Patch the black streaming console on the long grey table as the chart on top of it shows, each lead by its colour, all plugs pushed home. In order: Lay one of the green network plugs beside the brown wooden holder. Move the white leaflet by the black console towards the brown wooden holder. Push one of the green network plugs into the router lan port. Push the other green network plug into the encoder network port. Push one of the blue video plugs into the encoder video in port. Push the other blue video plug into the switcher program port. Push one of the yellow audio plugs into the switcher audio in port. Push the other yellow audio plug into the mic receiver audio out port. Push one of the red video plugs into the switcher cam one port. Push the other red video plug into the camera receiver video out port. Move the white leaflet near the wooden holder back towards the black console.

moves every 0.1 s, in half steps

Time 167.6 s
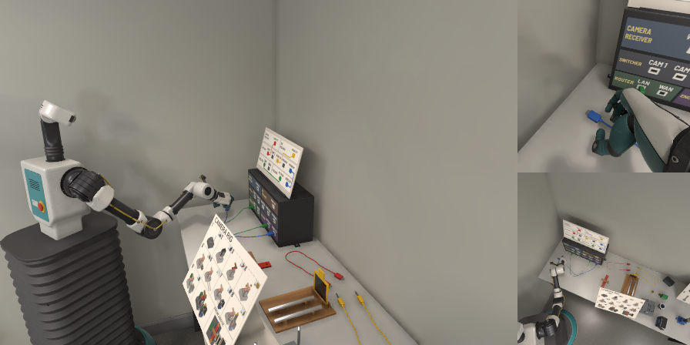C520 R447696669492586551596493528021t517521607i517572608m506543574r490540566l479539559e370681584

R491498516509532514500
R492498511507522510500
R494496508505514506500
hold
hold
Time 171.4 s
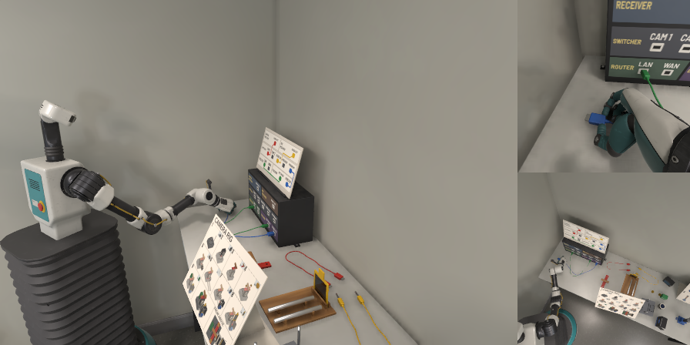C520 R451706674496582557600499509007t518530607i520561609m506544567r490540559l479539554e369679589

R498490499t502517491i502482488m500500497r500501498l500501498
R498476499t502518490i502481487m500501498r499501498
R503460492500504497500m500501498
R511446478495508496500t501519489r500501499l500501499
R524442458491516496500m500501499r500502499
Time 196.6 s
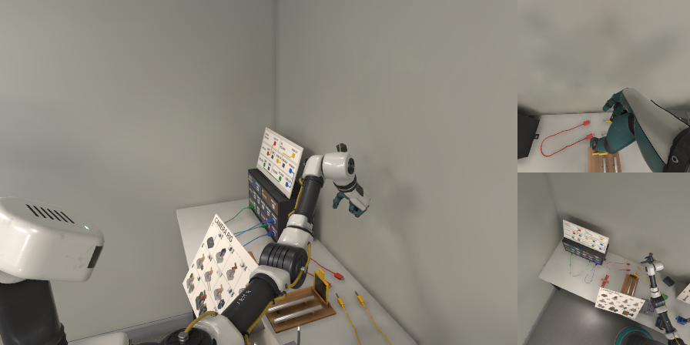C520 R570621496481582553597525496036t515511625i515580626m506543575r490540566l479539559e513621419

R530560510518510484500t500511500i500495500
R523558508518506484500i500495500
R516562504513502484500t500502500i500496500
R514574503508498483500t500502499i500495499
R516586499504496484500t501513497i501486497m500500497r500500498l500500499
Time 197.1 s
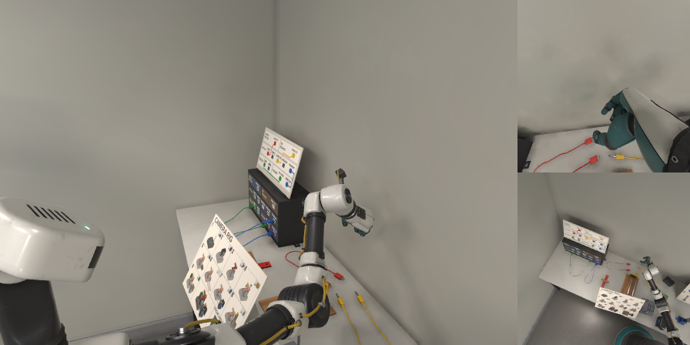C520 R577638500495577564599511494021t515522624i515571625m506543575r490540566l479539559e524640406

R518594493503494486500t500501500i499500500m500501500r500499500l500500501
R517598486499492487500i500504501m500500501r500500501
R514598480497492489500r500500501l500500501
R508598475496490490500i500502500
R504598470496488493500
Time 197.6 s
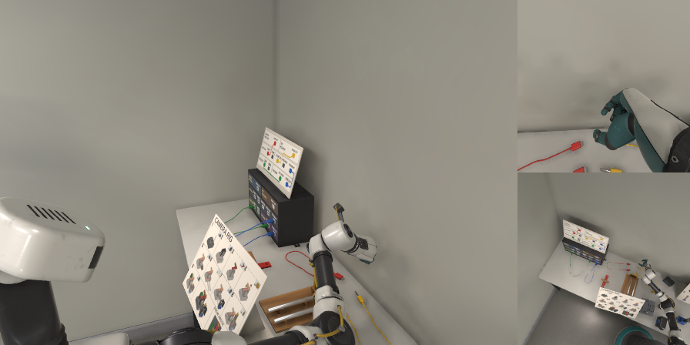C520 R581664497499578563600500501019t515523624i515571625m507543575r490540566l479539560e534648390

R500596466496486496500
R496596462494486497500
R493586459492486500500
R493574462492488503500
R493552470494490503500
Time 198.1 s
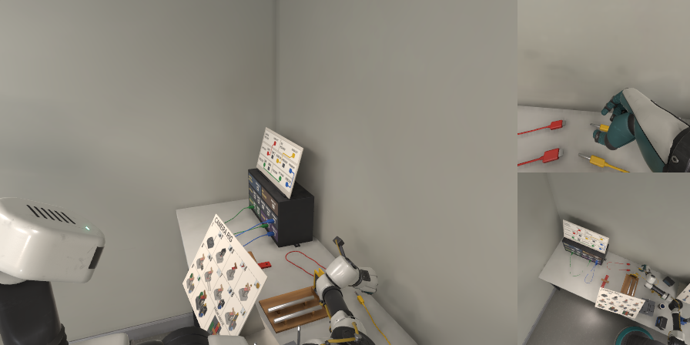C520 R580688489494581558599499513019t515523624i515571625m507543575r490540566l479539560e542645377

R493534476496494501500
R494512486
hold
hold
hold
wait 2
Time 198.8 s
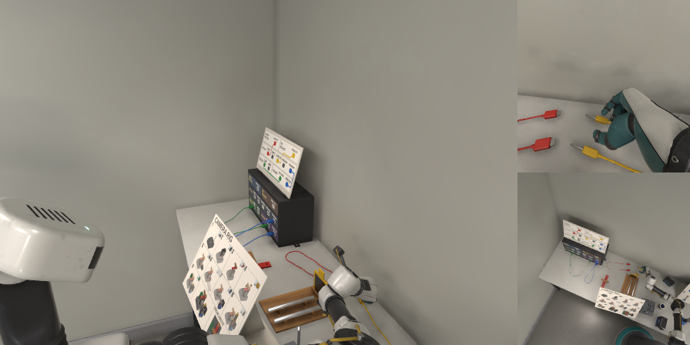C520 R580693486491582557599500515019t515523624i515571625m507543575r490540566l479539560e543643374

R499494499
hold
hold
hold
R504502496t500504500i500496500
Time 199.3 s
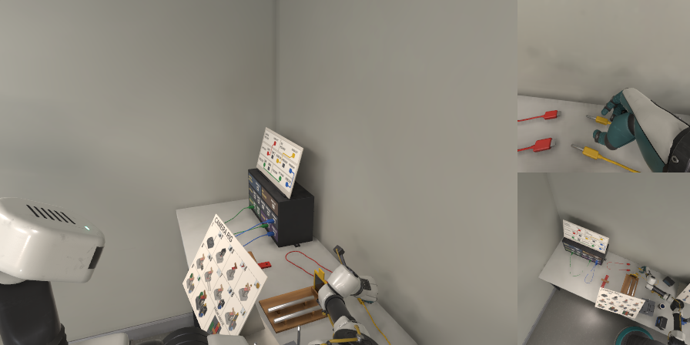C520 R580693486492582557599500515019t515523624i515571625m507543575r490540566l479539560e543644375

R513510496
R520518497501500499500t500502500i500501500
R523522497501502496500t501510498i501492498m500500498r500500499l500500499
R520522497t500501500i499500500m500501500r500501500
R511520497t501508498i501492498m500500499r500500499
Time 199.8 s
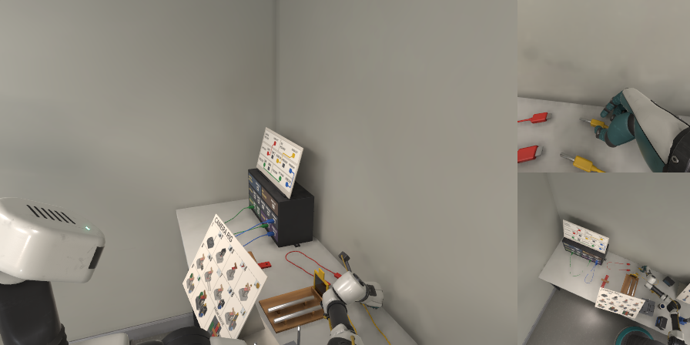C520 R585699486493582557599498515010t515530624i515566625m507544574r490540566l478539559e539652377

R503516497t500497501i500503501m500500501r500500501
R497514497t500496501i500502501l501500501
R497510497
R499508496
hold
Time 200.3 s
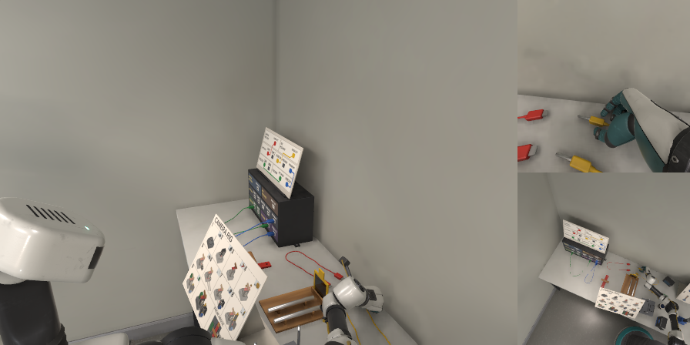C520 R586702486493582557599498515013t516527625i516567625m507543574r490540567l479539560e536656378

Rr500500499
Rt499500500
hold
Rt499506500i500495500
hold
Rt499506500i500495500
Rt499505500i500495500
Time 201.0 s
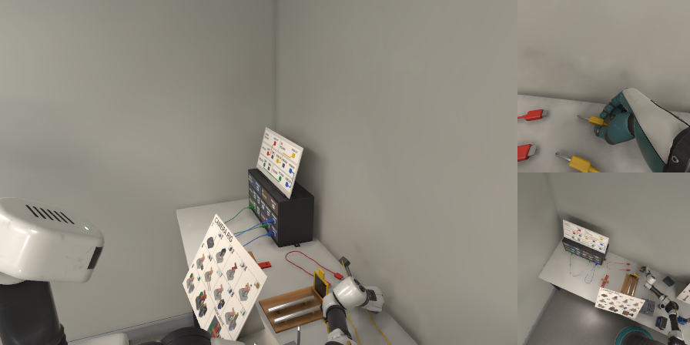C520 R586702486493582557599498514006t516532625i516562626m507543574r490540566l479539560e536656378

Rt498505500i500495500
Rt498506499i500494500
Rt499506498i501495498l500500499
Rt500513495i502487495m500500497r500500498l500500498
Rt501521492i504480492r500500497l500500497
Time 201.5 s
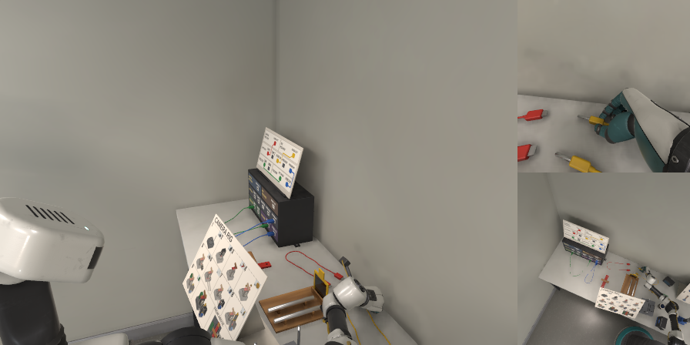C520 R586703486493582557599498514001t516535625i516559625m507543573r490540565l479539559e536656378

Rt501522491i504480491m500500497r500500497
Rt500515495i502486495m500500497r500500497l501500497
Rt500509497i499491497m500500497r500500497
Rm500500497r500500497l501500498
Rm500500497r500500497l500500498
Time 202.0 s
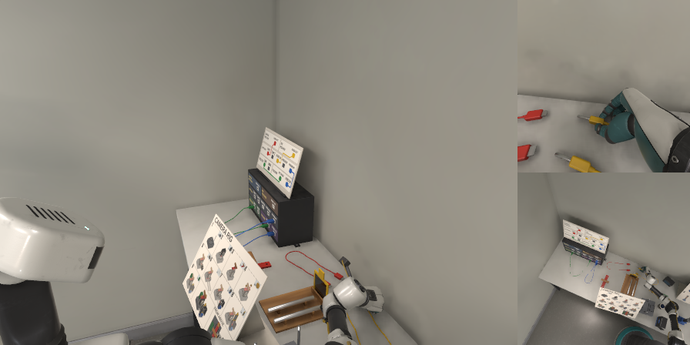C520 R586703486493582557599498514001t516535624i516559626m507544568r490540560l479540555e536656378

Rm500500497l500500498
Rt501510497i502489496m500500497r500501498l500500498
R499490499t501511497i502488496m500500497r500501498l500501498
R499484499
R500474500501502499500t501512496m500501498r499501499
R499468501501504499500l500501499
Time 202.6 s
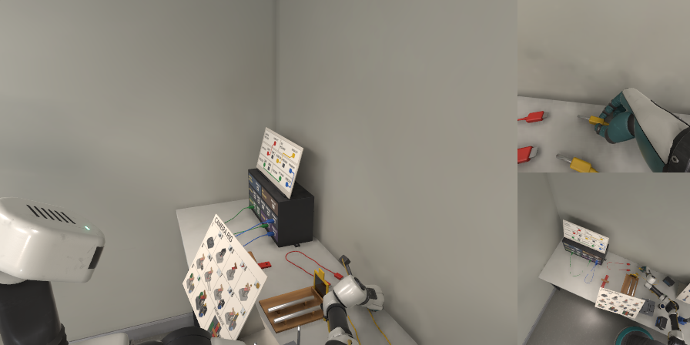C520 R586701486494582557599498514001t516535624i516559625m507544564r490541557l479541552e537655378

R496462504500506500500r499501499
R493456507501508501500
R493448510501510501500
R493440510501512501500r500502499
R490432510501514501500
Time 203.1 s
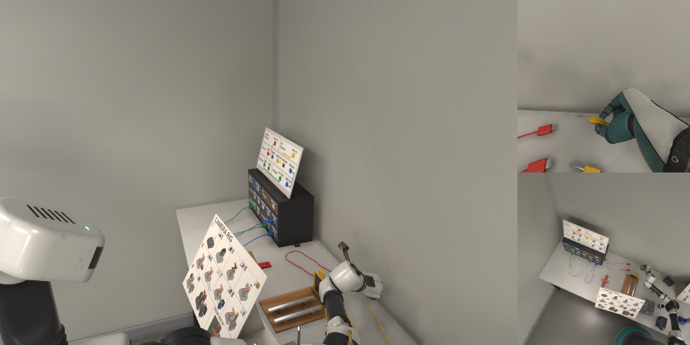C520 R585690489498581558600498506002t516535624i516559625m507545563r490542556l478541551e537651380

R489426508503516503500
R489418508504518504500
R487408510507520504500
R484398510510520507500
R483392508513520510500
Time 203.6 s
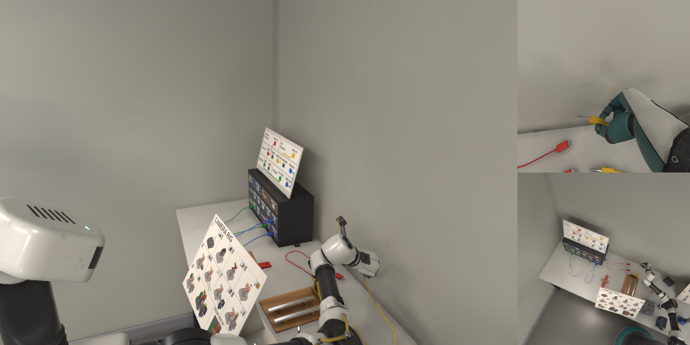C520 R583669492504578562599503490002t516535624i516559625m507545563r490543556l478541551e536648387

R482388507516520513500
R480386506517518514500
R477382506521516516500
R477382506524514518500
R477382506525512520500
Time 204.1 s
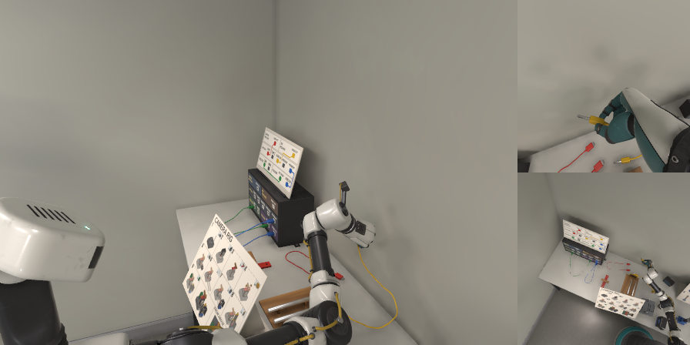C520 R578640495505568574595519477002t516535624i516559625m507545563r490543556l478541551e531643397

R479380504528510520500
R482380504530506518500t501513496i502486495
R486378503534504517500t501511497i502488496
R487376504538502518500
R487376504542500517500t502514495i503485494
